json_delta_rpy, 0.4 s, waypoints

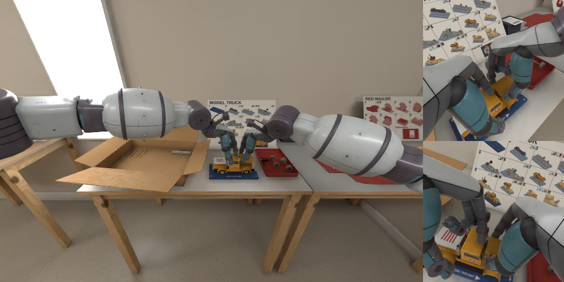R 830 -142 98, 0 32 -95, 100 -2 -1, 22, tips 22 28 153, 22 86 154, 9 56 78. L 798 -94 114, -24 -37 -90, -92 38 8, 34, tips 21 -20 153, 21 -95 155, 9 -54 93. Base. Head 0 28. Camera 264 0 471, 88 0 -47, 0 -100 0

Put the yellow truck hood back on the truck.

{"right": {"position": {"x": 1.3, "y": 1.2, "z": -23.9}, "rotation": {"roll": -0.3, "pitch": 0.1, "yaw": -0.1}, "grip": 0.06, "thumb": {"thumb_x": 2.0, "thumb_y": 22.4, "thumb_z": -5.9}, "index": {"index_x": 3.1, "index_y": -21.6, "index_z": -5.9}, "middle": {"middle_x": 0.0, "middle_y": 0.0, "middle_z": -0.1}}, "left": {"position": {"x": -0.2, "y": 0.0, "z": -7.7}, "rotation": {"roll": 0.5, "pitch": 1.0, "yaw": 0.1}, "grip": 0.30, "thumb": {"thumb_x": 0.1, "thumb_y": 0.5, "thumb_z": 0.0}, "index": {"index_x": -1.0, "index_y": -3.2, "index_z": -0.4}, "middle": {"middle_x": 0.0, "middle_y": 0.0, "middle_z": 0.1}}, "base": {"forward": 0.1, "left": 0.1, "turn_left": 0.0}}
